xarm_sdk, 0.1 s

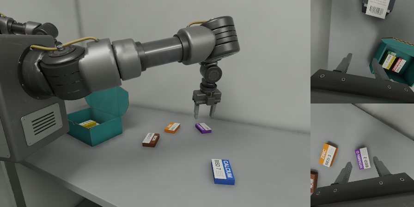R 560 -543 73, 21 11 -97, 45 -89 0, 63. L 531 150 174, 12 -3 -99, -28 -96 -1, 60. Base. Camera -331 -572 403, 92 26 -29, 26 -96 -4
right.set_servo_cartesian([560.4, -543.1, 73.4, 180.0, -13.8, 26.6])
right.set_gripper_position(491)
left.set_servo_cartesian([530.8, 150.5, 173.8, -179.6, -6.9, -16.1])
left.set_gripper_position(461)
base.move(0.0, 0.0, 0.0)

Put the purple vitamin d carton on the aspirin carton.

right.set_servo_cartesian([560.3, -542.2, 57.2, 180.0, -13.7, 26.6])
left.set_servo_cartesian([530.8, 150.9, 173.8, -179.6, -6.9, -16.1])
base.move(-0.1, 0.0, 0.0)
